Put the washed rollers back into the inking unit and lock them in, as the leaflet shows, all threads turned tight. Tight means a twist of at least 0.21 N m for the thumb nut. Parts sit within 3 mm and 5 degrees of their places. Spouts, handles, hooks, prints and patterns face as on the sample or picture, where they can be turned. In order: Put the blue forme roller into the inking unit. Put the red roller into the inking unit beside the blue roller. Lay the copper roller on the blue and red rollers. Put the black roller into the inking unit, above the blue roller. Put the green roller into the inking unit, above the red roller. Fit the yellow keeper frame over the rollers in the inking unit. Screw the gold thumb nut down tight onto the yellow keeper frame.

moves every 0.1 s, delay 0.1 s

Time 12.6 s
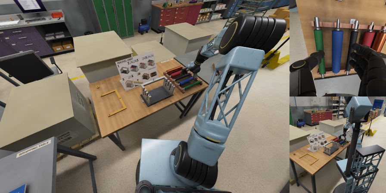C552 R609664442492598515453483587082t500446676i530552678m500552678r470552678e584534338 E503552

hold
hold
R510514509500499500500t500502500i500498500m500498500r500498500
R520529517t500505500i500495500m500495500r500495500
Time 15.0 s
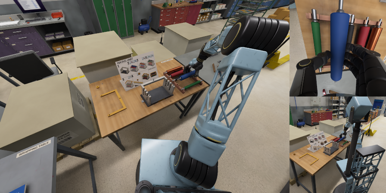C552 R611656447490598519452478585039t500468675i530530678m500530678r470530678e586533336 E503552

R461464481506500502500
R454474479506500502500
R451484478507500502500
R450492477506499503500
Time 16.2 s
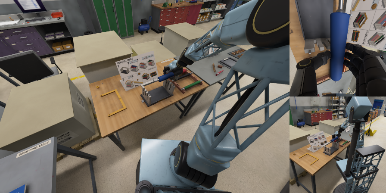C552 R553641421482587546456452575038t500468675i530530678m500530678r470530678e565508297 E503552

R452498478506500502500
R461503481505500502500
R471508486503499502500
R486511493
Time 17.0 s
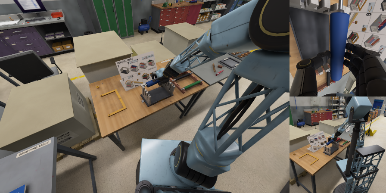C552 R529646410479582554457443570038t500468675i530530678m500530678r470529678e561506293 E503552

hold
hold
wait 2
R499504500
R498512500501500499500
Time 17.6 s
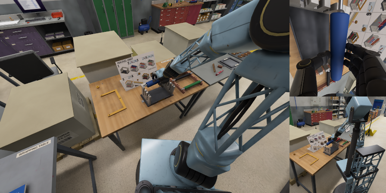C552 R529646410479582554457443570038t500468675i530530678m500530678r470529678e562506293 E503552

R499517500
R500516499
R501513498
R499509499
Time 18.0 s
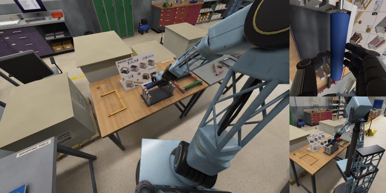C552 R529654411480581555456443570038t500468675i530530678m500530678r470529678e565509299 E503552

R497506498
R496506497500500501500
R498508497498500503500
R501510499497500505500
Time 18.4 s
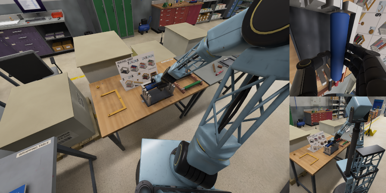C552 R528658410480582554457443570038t500468675i530530678m500530678r470529678e568511304 E503552

R502515500498499505500
R503522501498500504500
R502525501499500503500
R500526500e528521527
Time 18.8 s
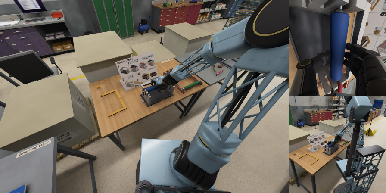C552 R528667410475582551460443572039t500468675i530530678m500530678r470529678e578516312 E503552

R500527499e525523527
R500527500
R500516499i500485496m500485496r500485495
R500509500
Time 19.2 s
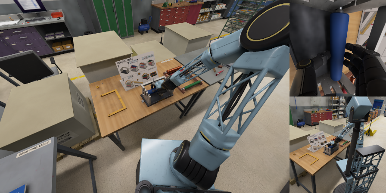C552 R528678410474582551461443572038t500467675i530529677m500529677r470529678e588525323 E503552

hold
R500499500
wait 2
R500500500t500516495i500492498m500492498r500493498
Rt500499500i500499500m500499500r500499500
R500499499i500501500m500501500r500501500
R501497498
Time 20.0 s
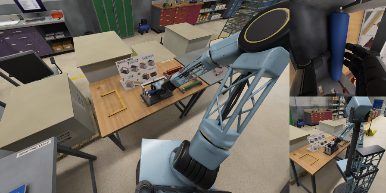C552 R528680411474582551461443572040t500466675i530530678m500530678r470529678e590527326 E503552

R503492494t500501500i500501500m500501500r500501500
R506484490t500500499i500501500m500501500r500501500
R511472487499500499500t500496500i500505500m500505500r500505500
R515463487498500499500t500492500i500509500m500510500r500510500
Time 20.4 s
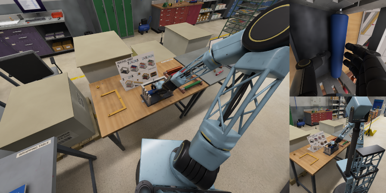C552 R530677408474582551461443572042t500465675i530531678m500531678r470530678e590524321 E503552

R516459491497500499500t500488501i500512500m500512500r500513500
R518460496496500498500t500487500i500513500m500513500r500513500
R520459502495500498500t500487500i500512500m500512500r500512500
R523457507495500498500t500492500
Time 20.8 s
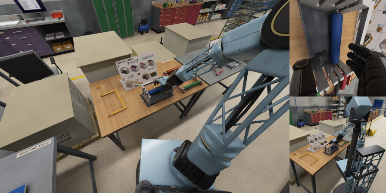C552 R536661405475584548460446574064t500455676i530542678m500542678r470543678e578512303 E503552

R529463516495500497500
R533476529494499497500
R534489539494499497500
R535497544495500497500
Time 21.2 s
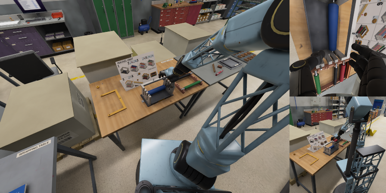C552 R548646411478588542457453577079t500448676i530550678m500550678r470550678e569508296 E503552

R534499544496501497500
R532500544496500498500
R532502545496500498500
R532504545496500497500
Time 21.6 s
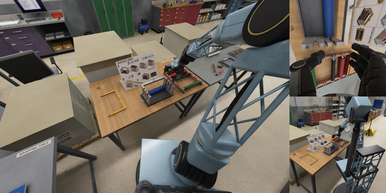C552 R562645429481592535455460580079t500448676i530550678m500550678r470550678e573514310 E503552

R530507544496500497500
R529511544496500498500
R529514545496501498500
R528515545496501497500
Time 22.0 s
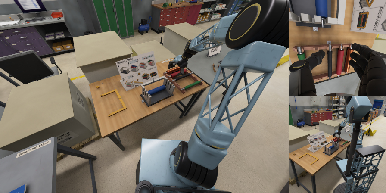C552 R575648448484595528454467583079t500448676i530550678m500550678r470550678e578525327 E503552

R526516545496500497500
R527516544496500497500
R525517541497500498500
R521518534498500498500
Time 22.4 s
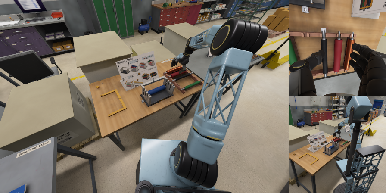C552 R586655466487597521453476585079t500448676i530550678m500550678r470550678e582541346 E503552

R515520524499500498500
R508522514
R503519506
R502515501
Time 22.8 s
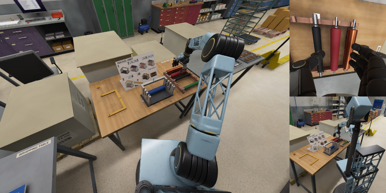C552 R592664477489598518452479585079t500448676i530550678m500550678r470550678e584554357 E503552

R501509500
R500505500500500500500
hold
hold
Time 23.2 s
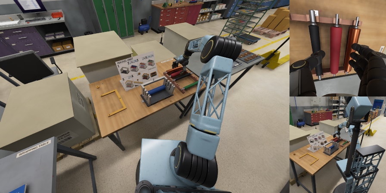C552 R593668478490598518452479585079t500448676i530550678m500550678r470550678e584556358 E503552

hold
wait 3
R508510504t500504500i500496500m500496500r500497500
R516521508499501500500t500507500i500493500m500493500r500493500
R517528509t500510500i500490500m500490500r500490500
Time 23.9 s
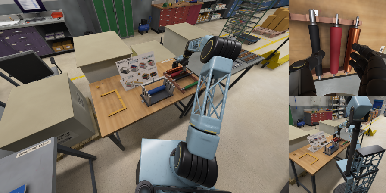C552 R594669479490598519452479585079t500448676i530550678m500550678r470550678e585558359 E503552

R511525506500500500500t500512500i500489500m500489500r500488500
R505516502t500512500i500488500m500488500r500488500
R502510501t500512500i500488500m500488500r500488500
Rt500512500i500488500m500488500r500488500
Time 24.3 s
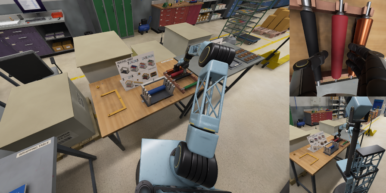C552 R599680481490598517453480586055t500460676i530538678m500538678r470538678e588566363 E503552

R500501500t500512500i500489500m500489500r500489500
Rt500507498i500497499m500497499r500497499
Rt500516494i500493497m500493497r500493497
Rt500527488i500487495m500487495r500487495
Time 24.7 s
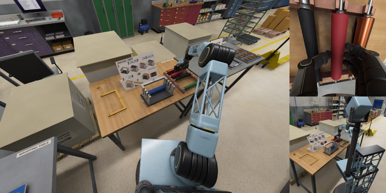C552 R599680481490598518452479586037t500468676i530529679m500529679r470529679e588566364 E503552

Rt500528488i500485495m500485495r500485495
R500498499t500529488i500482495m500482495r500482495
R500494499t500528489
R500487499
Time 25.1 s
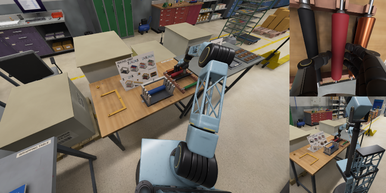C552 R599681481490598518453479586035t500471675i530529678m500529678r470529678e588566363 E503552

R500474499
R500460497
R498448490
R494445482501500499500
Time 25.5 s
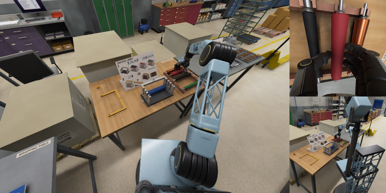C552 R599673480490598518452480586034t500470675i530529678m500528678r470528678e587563361 E503552

R490449474
R488452467501500500500
R486459463501500500500
R483463462501500499500
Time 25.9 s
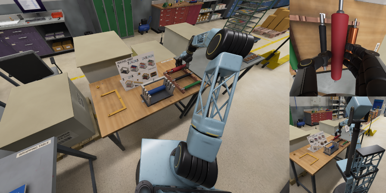C552 R595653471491598519452479585034t500470675i530529678m500528678r470528678e584545349 E503552

R476470459501500499500
R470478458501499500500
R467487457501499500500
R465492458
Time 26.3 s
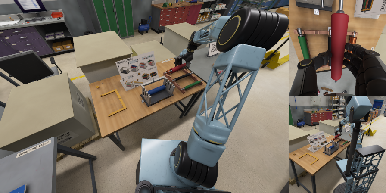C552 R587642454491597522452477585034t500470675i530528678m500528678r470528678e578528333 E503552

R464496459501500499500
R464497459
R463497458501500500500
R463496458501500500500
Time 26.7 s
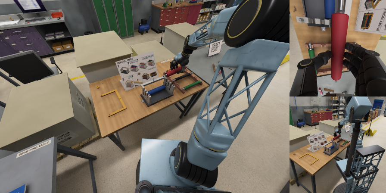C552 R572640437493597524452475584034t500470675i530528678m500528678r470528678e570518318 E503552

R464496458
R464496459500499499500
R464497459501499499500
R463497459501500500500
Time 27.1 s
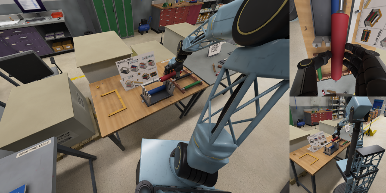C552 R557640420493596526451474584034t500470675i530528678m500528678r470528678e563510304 E503552

R464497459
R467498461501500500500
R473504468
R480508477
